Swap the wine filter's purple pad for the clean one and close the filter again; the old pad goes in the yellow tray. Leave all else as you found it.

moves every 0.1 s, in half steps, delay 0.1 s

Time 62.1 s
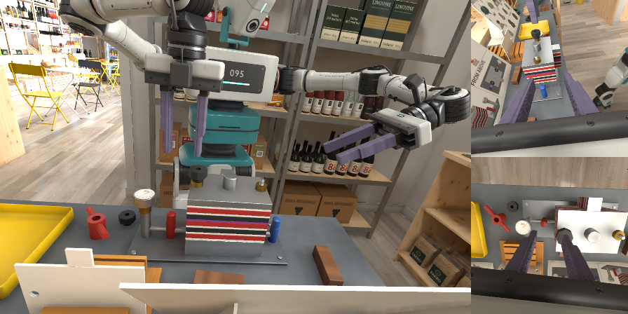C523 R481549360500600500600501492048e417489401 L560546374414550494493500600056e617507452

R536522493498534500500
R524536495498526498500
R511544496500516498500
R504542499
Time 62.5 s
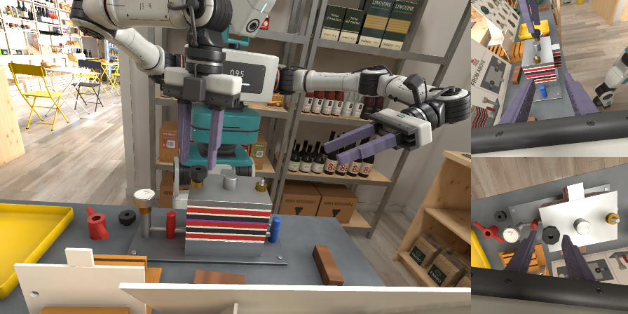C523 R487556358500600500595500469048e424491398 L560546374414550494493500600056e617507452

R502532500e498506498
R500518500
hold
hold
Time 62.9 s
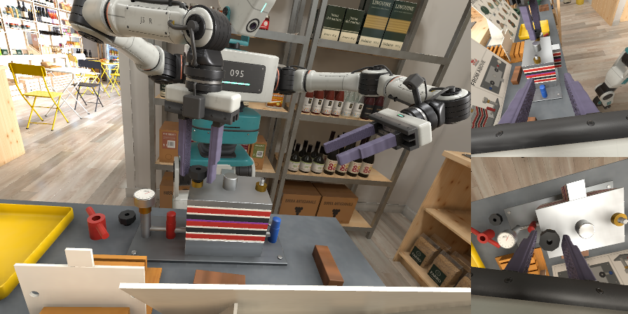C523 R488561358500600500595500469048e424492397 L560546373414550494493500600056e617507452

hold
R498500502500500500460
R500500500500498500460
R500500500500498500460
R500500500500492500500
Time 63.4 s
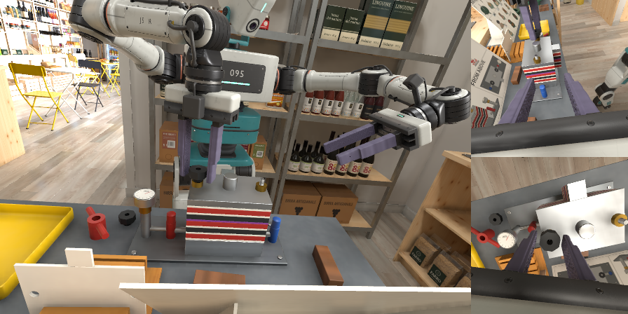C523 R488561358500600500595500469048e423492398 L560546373414550494493500600056e617507452

R500500500500458500460
R498500500500420500500
R498500500500404500500e498508498
R498500500498400500500
